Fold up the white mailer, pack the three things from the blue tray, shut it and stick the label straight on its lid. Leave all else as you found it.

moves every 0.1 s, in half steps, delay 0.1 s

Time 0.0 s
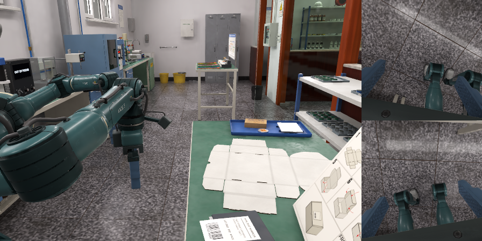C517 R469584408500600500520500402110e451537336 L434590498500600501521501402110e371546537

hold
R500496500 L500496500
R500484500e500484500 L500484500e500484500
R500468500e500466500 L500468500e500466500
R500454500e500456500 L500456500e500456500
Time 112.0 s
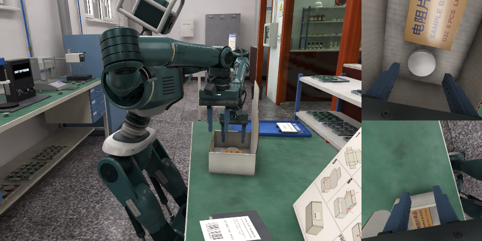C517 R526568447500600500402500518035e468505400 L552602518501600500402501519068e568526587

L501426559501498503540
L503456591502500501536
L507480610
L515490613e447510625
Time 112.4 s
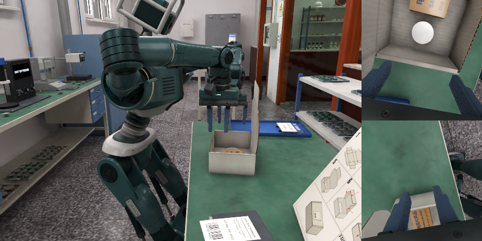C517 R526568447500600500402500518035e468505400 L552588533500600500402500519096e564517603

L535496604500498500500e440514613
L558502589e444518588
L585508571502498501500e461518556
L604510557502498501500
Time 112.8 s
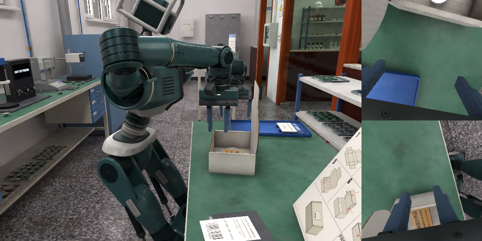C517 R526568447500600500402500518035e468505400 L562587554500600499402500518110e552521627

L615510550
L618512549501496498500
L619512547
L619512547500496500500e517500480
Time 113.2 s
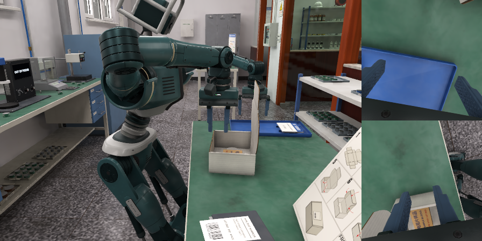C517 R526568447500600500402500518035e468505400 L586590566499600500401499516110e549524630

L622512547
L622512547499498497500
L622512547499498497500
L617512546501496498500
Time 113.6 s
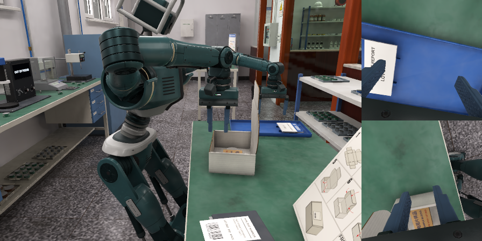C517 R526568447500600500402500518035e468505400 L612592577499600499401499514110e554525625

L605512539
L592510533
L578508527500498496500
L545506514
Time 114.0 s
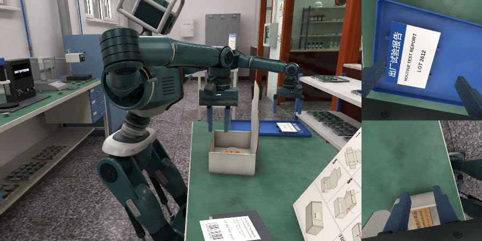C517 R526568447500600500402500518035e468505400 L633594585498600500401498513110e562529611

L517504503
hold
L501500498
L501500498500500500500
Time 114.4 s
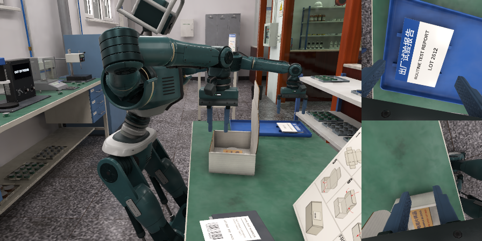C517 R526568447500600500402500518035e468505400 L636595587500600500401500512110e564531606

hold
L501520498
Re502500501 L501552498500502500500e505518489
L501572498
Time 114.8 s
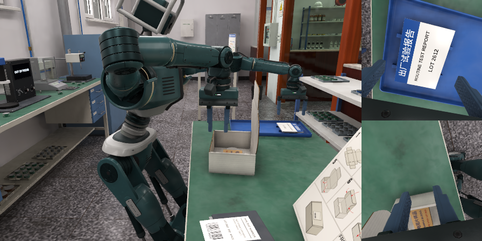C517 R526568447500600500402500518035e468505400 L636598586500600500401500512110e565531605

L502570501
L502560501
L502546501
L500530500
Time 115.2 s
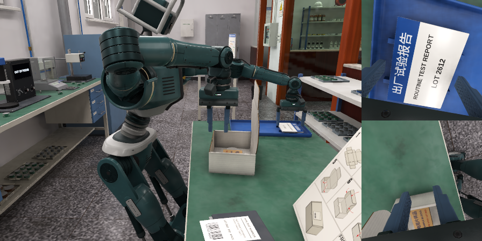C517 R526568447500600500402500518035e468505400 L637612587500600500401500513110e566538602

hold
L500502500
L500500500500500500486
hold
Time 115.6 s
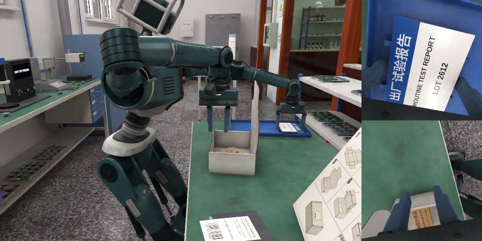C517 R526568447500600500402500518035e468505400 L637615587500600500401500513110e566540601

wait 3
L500500500500500500495
hold
hold
L494460499
L482426496
